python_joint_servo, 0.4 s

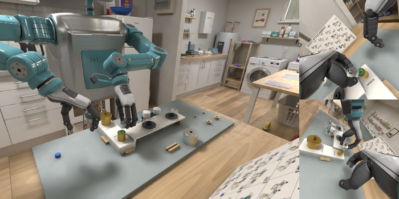R joints 109 71 -122 117 91 -34 -9, 433 -262 141, 1 1 -100, 64 76 1, 54, tips 15 12 124, 23 82 125, 7 82 125. L joints 75 -4 -87 84 32 -85 80, 476 -116 121, 2 0 -100, -99 14 -2, 33, tips 16 -22 124, 24 -70 125, 6 -70 126. Torso joints 372. Base. Camera 898 -439 436, -63 67 -39, 71 70 5
right.servo_j([1.897, 1.243, -2.129, 2.035, 1.587, -0.590, -0.148])
right.gripper.move(0.054)
right.move_thumb(0.015, 0.012, 0.124)
right.move_index(0.023, 0.082, 0.125)
right.move_middle(0.007, 0.082, 0.125)
left.servo_j([1.304, -0.067, -1.514, 1.470, 0.566, -1.485, 1.392])
left.gripper.move(0.033)
left.move_thumb(0.016, -0.022, 0.124)
left.move_index(0.024, -0.070, 0.125)
left.move_middle(0.006, -0.070, 0.126)
torso.move(0.372)
base.move(0.000, 0.000, 0.000)

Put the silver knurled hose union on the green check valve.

right.servo_j([1.895, 1.244, -2.129, 2.034, 1.589, -0.588, -0.151])
right.move_thumb(0.016, 0.013, 0.124)
right.move_index(0.024, 0.082, 0.125)
left.servo_j([1.289, -0.152, -1.544, 1.367, 0.537, -1.485, 1.450])
left.gripper.move(0.018)
left.move_thumb(0.016, -0.033, 0.122)
left.move_index(0.023, -0.065, 0.124)
left.move_middle(0.006, -0.064, 0.124)
